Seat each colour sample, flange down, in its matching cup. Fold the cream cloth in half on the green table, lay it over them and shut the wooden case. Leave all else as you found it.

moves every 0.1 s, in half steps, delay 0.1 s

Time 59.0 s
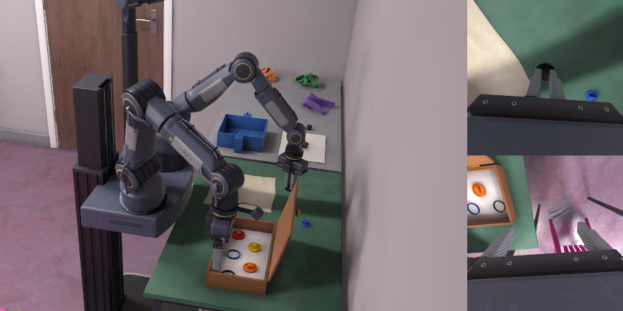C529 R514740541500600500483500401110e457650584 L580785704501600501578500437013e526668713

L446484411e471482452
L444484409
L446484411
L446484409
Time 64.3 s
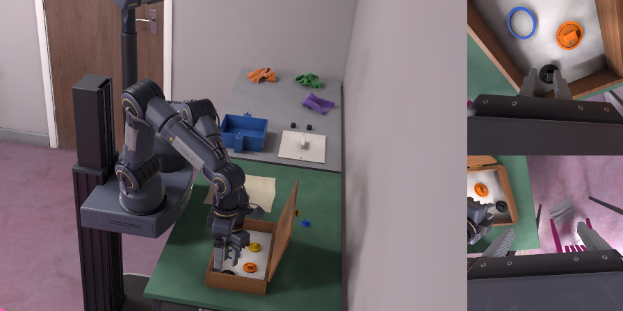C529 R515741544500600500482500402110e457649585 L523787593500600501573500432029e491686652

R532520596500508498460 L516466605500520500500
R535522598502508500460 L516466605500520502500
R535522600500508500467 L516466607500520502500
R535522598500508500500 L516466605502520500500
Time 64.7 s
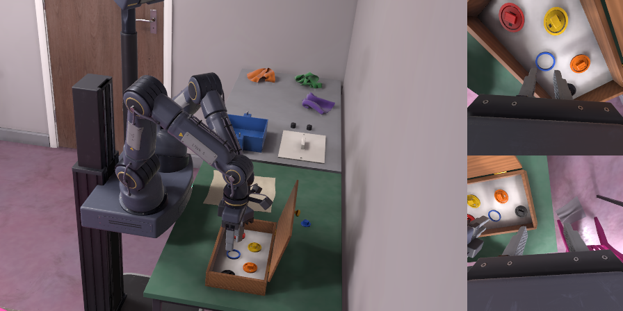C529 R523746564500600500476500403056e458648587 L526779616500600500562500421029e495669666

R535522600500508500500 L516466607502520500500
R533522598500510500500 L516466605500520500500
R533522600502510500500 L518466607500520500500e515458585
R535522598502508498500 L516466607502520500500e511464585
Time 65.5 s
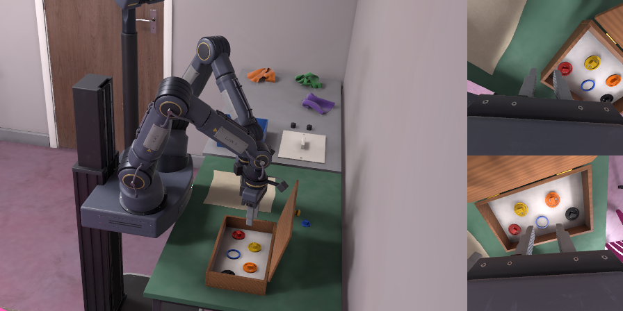C529 R539756606500600499464499407037e477651594 L534765661500600500535500406029e498650702

R535522600502510498500 L516466607502520502500
R535524598502510498500 L516466607502520500500
R535522598500508500500 L516466607500520500500
R532522596500508500500 L515468603500520500500
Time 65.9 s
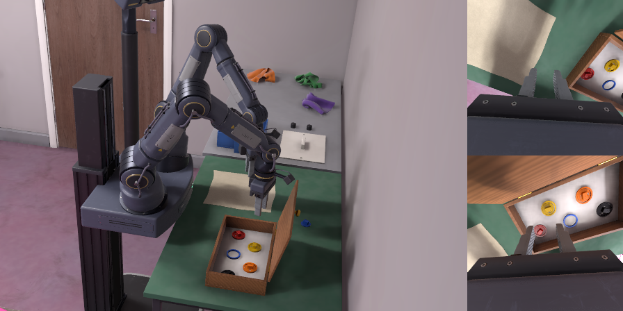C529 R546761625500600500458500409037e490655603 L538759681500600500522500403029e495646721

R533524598500508500500 L516466605502520500500
R534522596502508498500e551532555 L515466603502520500500
R534522596502508498500e547536558 L518466605502520500500
R534522594500508498500e542540565 L515468603502520500500
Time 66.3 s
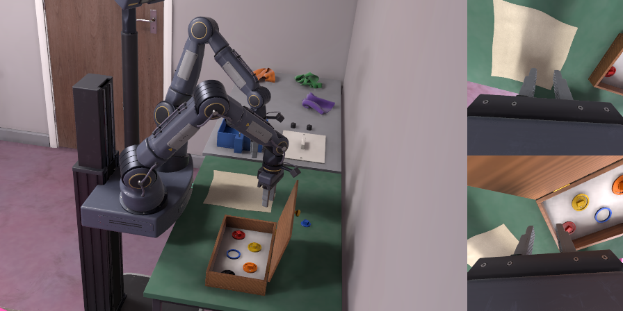C529 R555767649500600499452499412037e502661616 L542751707500600500505500400029e487644736

R540526589500508500500 L515468603500520500500
R550530579502508500500 L515466603500520500500
R566538549502506498500 L514470591502518500500
R580542510 L511476571502514500500
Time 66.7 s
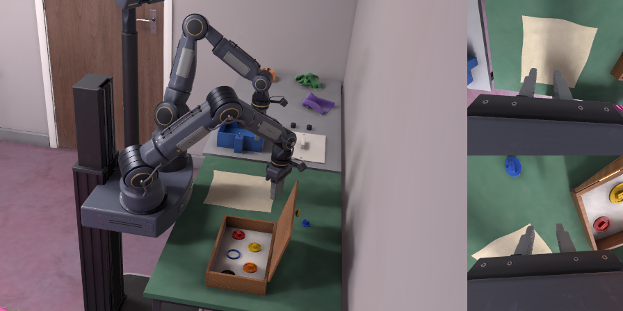C529 R564773668499600499446499416037e511671630 L546744730500600499490499400029e480645745

R590544483500506500500 L507484546502508500500
R593544474500512500500 L503492520502504500500
R584540477502516498500
R564528482502514498500
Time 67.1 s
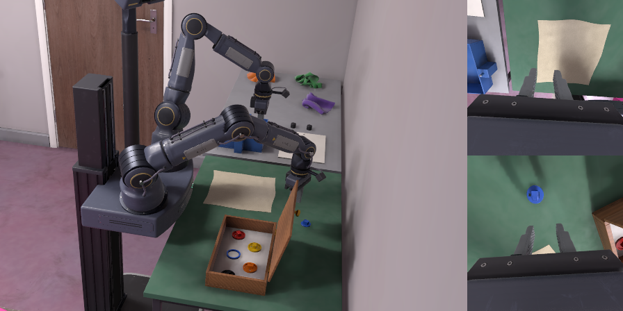C529 R583783668499600499442499419037e522689635 L548741741500600500483500401029e479645746

R538516486500508498500 L495498497
R515506492
R503500495
R500498498
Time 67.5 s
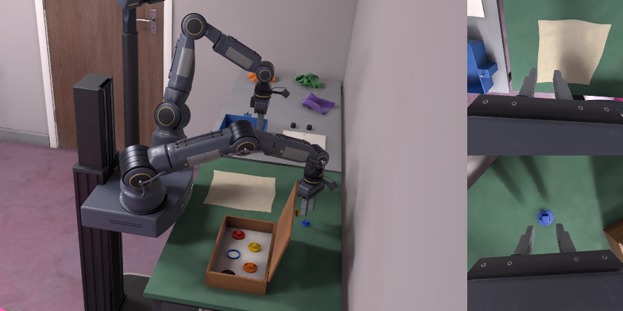C529 R593787666499600500436499423037e526700637 L548741741500600500483500401029e479645746

hold
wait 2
R497498496 L497498494
hold
hold
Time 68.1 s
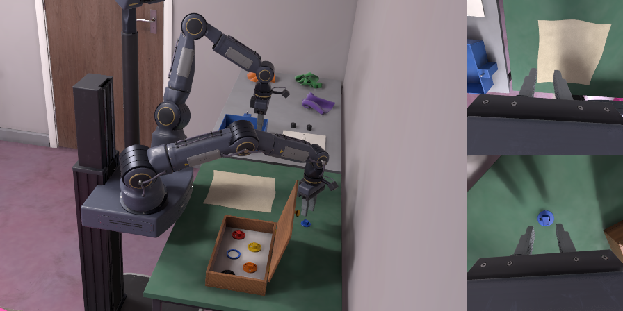C529 R593787666500600499436500423037e526700637 L548741740500600500483500401029e479645746

hold
R498514498500502500500
R498532498
R495538497502502500500
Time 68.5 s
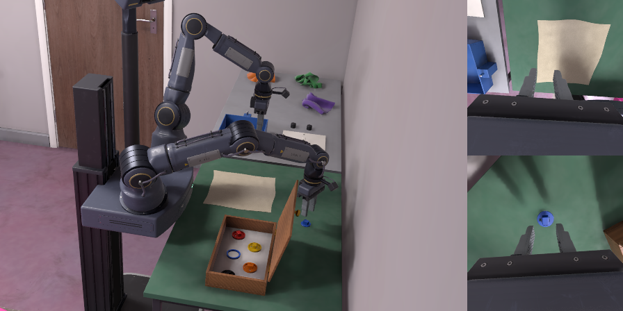C529 R593788665500600499436500423037e526701637 L548741740500600500483500401029e479645746

R495534497502502500500
R498528498
R498524500
R498514498
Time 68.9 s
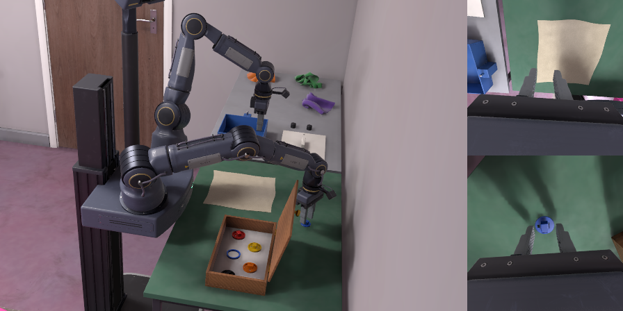C529 R593795665500600500435500424037e527705637 L548741740500600500483500401029e479645746

hold
hold
R498498498500500500463
hold
R498498500
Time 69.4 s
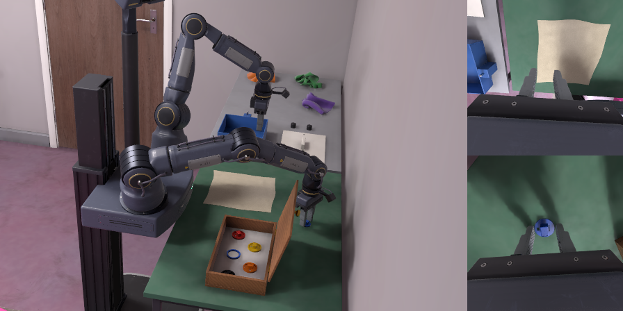C529 R593798665500600500435500424037e527707637 L548741740500600500483500401029e479645746

hold
hold
hold
R496494499
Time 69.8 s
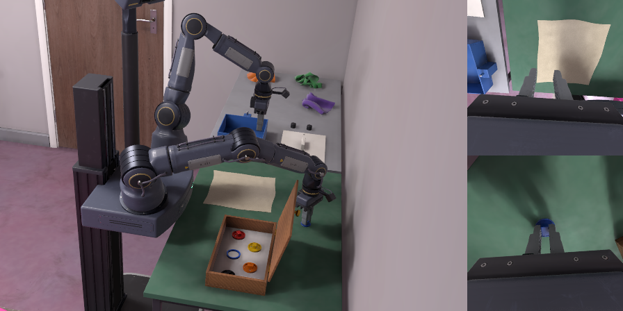C529 R593798665500600500435500424012e527707637 L548741740500600500483500401029e479645746

R481476507
R464454515
R441442523
R419438524
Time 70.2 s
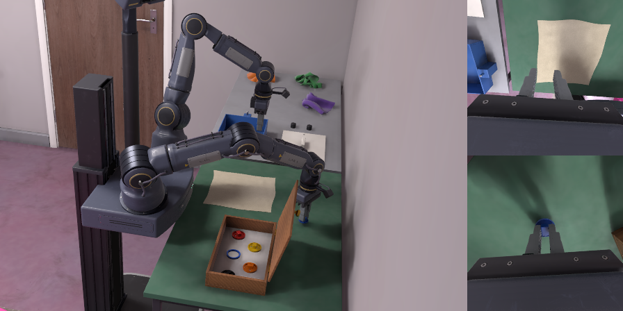C529 R589794667500600500435500424012e525700637 L548741740500600500483500401029e479645746

R409444515
R405448500e456412476
R408464467
R418478439500498500500
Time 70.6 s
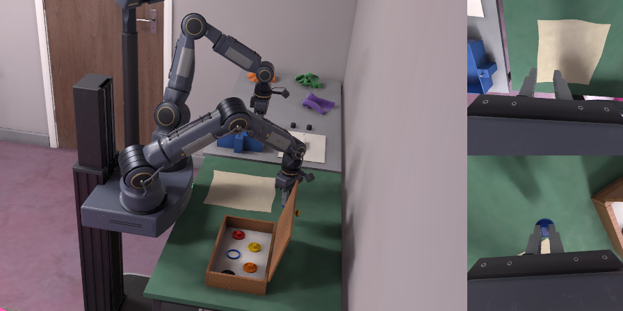C529 R571782670500600500435500424012e516679635 L548741740500600500483500401029e479645746

R428488422
R432494411
R434496407
R434496409500500502500
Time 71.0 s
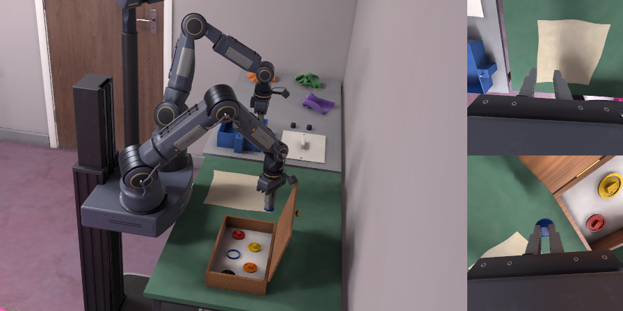C529 R555779655501600500436501423012e507666623 L548741740500600500483500401029e479645746

R434498409
R436498412
R436496410
R436498408
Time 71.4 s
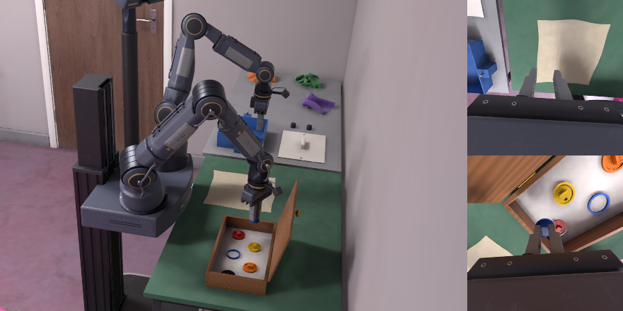C529 R541778636500600501436501423012e498658611 L548741740500600500483500401029e479645746

R438512410
R448530419
R463540439
R480542461
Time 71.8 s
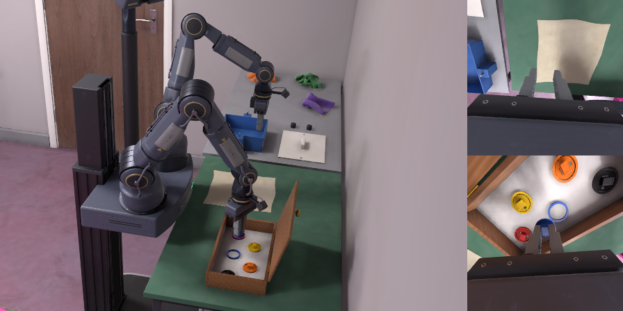C529 R529780619500600501436501423012e490656601 L548740740500600500483500401029e479645746

R491526481
hold
hold
R498500500
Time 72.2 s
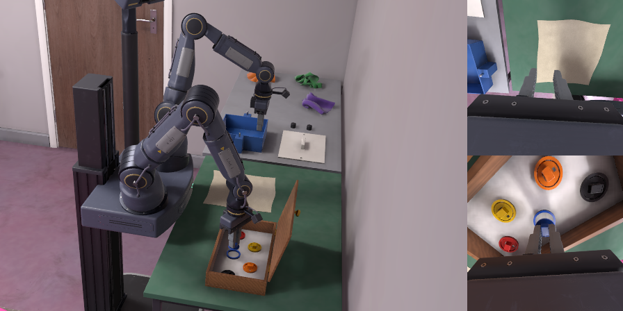C529 R526787612500600500436500423012e493658599 L548741740500600500483500401029e479645746

hold
R498502500
R500518500500498500500
R500534500
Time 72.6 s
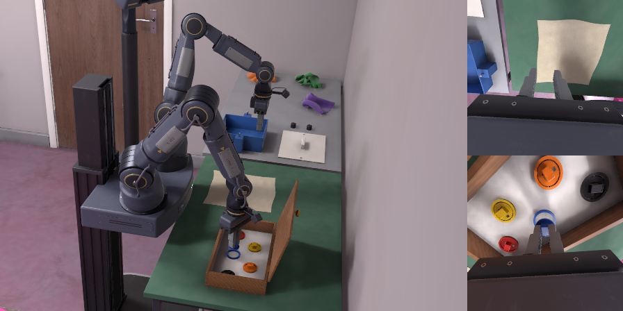C529 R525787612500600500436500423012e493658600 L548741740500600500483500401029e479645746

R500534500
R500524500e522518501
R498518500e516514500
R498516500e515512504
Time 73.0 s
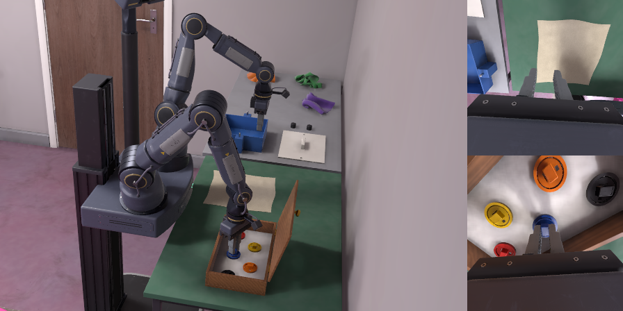C529 R526794612500600500436500423012e499662601 L548741740500600500483500401029e479644746

R500510500e509508503
Re504504501
hold
hold
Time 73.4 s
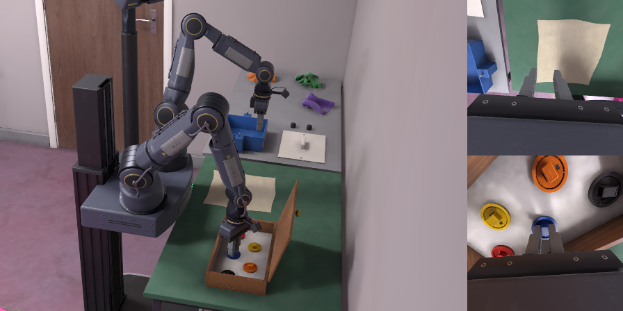C529 R526796612500600500436500423012e501664601 L548741740500600500483500401029e479645746

R500504500500500498516
hold
hold
hold
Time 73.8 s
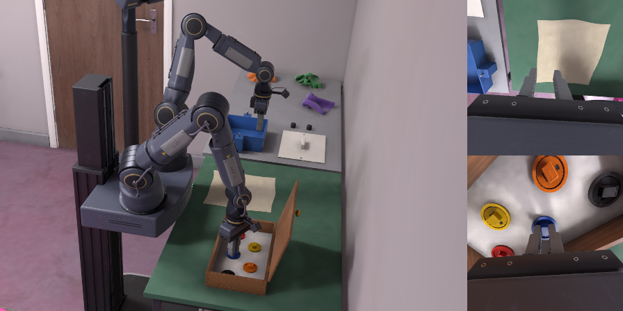C529 R526796612500600500436500423012e501664601 L548741740500600500483500401029e479645746

hold
hold
R498486500500496500500 L496504499500506500536
R498458502500492500500 L494514501500514500500
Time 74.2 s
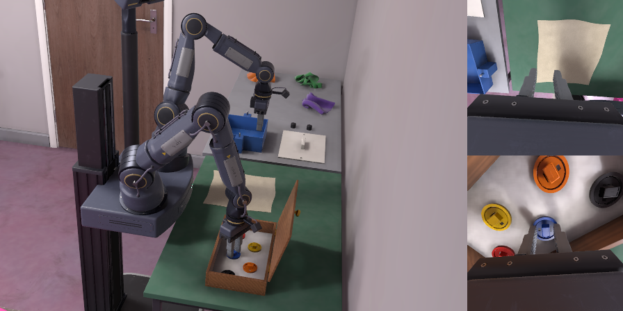C529 R526796612500600500436500423028e501664602 L548741740500600500483500401029e479645746

R498432516500488500500 L492524501500524500500
R500418540500484500500 L490534501500532500500
R501430550500480500536 L488538504500534500500
R500462540500472500500 L490538503500536500500
